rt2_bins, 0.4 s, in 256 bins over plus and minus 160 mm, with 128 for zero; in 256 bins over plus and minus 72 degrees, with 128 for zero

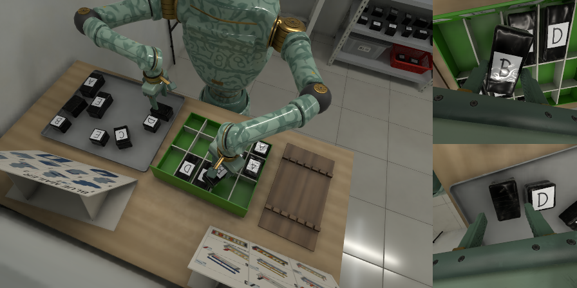R 418 -151 101, 1 0 -100, 100 0 1, 65. L 610 189 126, 1 -9 -100, -42 -90 8, 56. Base. Camera 937 265 880, -47 -15 -87, -37 93 4

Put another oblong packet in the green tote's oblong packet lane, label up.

0 128 128 128 128 128 128 105 137 143 123 137 129 161 132 128 128 128
